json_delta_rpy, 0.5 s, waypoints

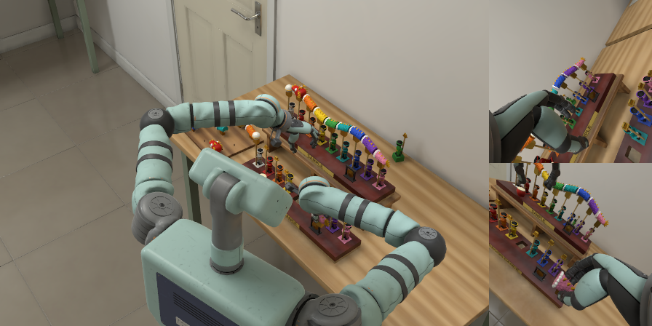R 454 32 173, -3 22 -98, 97 -24 -8, 13, tips 13 26 104, 20 52 105, 5 52 105. L 597 185 252, 17 -3 -99, -81 57 -15, 43, tips 12 -11 104, 20 -67 105, 6 -67 105. Base. Camera -549 -496 1381, 58 46 -67, 61 -80 -2

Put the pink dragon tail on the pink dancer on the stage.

{"right": {"position": {"x": 78.3, "y": -33.4, "z": -8.0}, "rotation": {"roll": 1.6, "pitch": 0.3, "yaw": -4.0}, "grip": 0.00, "thumb": {"thumb_x": 1.0, "thumb_y": 10.1, "thumb_z": -2.4}, "index": {"index_x": -0.6, "index_y": -4.1, "index_z": -0.7}, "middle": {"middle_x": -0.2, "middle_y": -4.1, "middle_z": -1.5}}, "left": {"position": {"x": 0.8, "y": 48.4, "z": 12.0}, "rotation": {"roll": -6.2, "pitch": -2.1, "yaw": -14.4}, "thumb": {"thumb_x": 0.1, "thumb_y": 0.1, "thumb_z": 0.0}, "index": {"index_x": 0.0, "index_y": 0.4, "index_z": -0.1}, "middle": {"middle_x": 0.0, "middle_y": -0.1, "middle_z": 0.0}}, "base": {"forward": 0.0, "left": -0.6, "turn_left": 0.0}}
